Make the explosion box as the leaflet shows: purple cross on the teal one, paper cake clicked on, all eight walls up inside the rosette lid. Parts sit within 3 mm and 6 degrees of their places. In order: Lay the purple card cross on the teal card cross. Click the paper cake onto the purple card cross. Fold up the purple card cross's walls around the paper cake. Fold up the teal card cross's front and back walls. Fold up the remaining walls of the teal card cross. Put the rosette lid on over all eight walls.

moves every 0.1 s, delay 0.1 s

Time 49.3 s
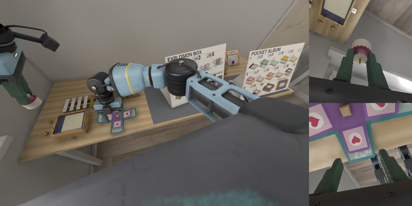C552 R450618312506596474599499516064e523552319 L416551292470593482552500415023e386499240 E478553

R524466505504516497500 L509520511500502500500
R527471506504517496500 L515531518500503500500
R531477506504517496500e531478511 L519538522500504500500
R535484507504517497500e536481510 L520541524500505500500e516515528
R539489507504517498500 L520541524500505500500e519515528
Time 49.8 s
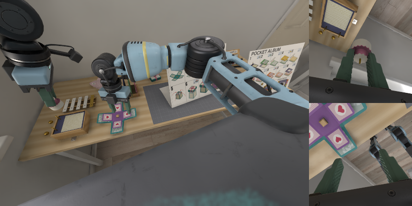C552 R464601315504598480599493484064e538539326 L422564299469593483548500412023e390504249 E478553

R542493508504517498500 L520541524500504500500
R543496508504517497500 L520542524501504500500
R542495508504517498500 L519542523501505500500
R543495508504517498500 L518543522500505500500
R543496508504517498500e543491496 L518544521500504500500e523526522
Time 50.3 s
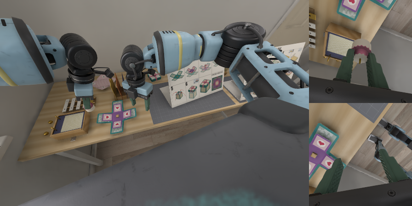C552 R486596319502599488588492453064e562533330 L433587312467593485541500409023e401516264 E478553

R543496509504517499500e543492493 L518545520501504500500e523526519
R543495508503517499500e544494491 L516545519501505500500e523528517
R543496508503517499500 L514543517500505500500e523529515
R543496508504518499500 L512538515500504500500e521527512
R540495508504516500500 L509529512e516521508
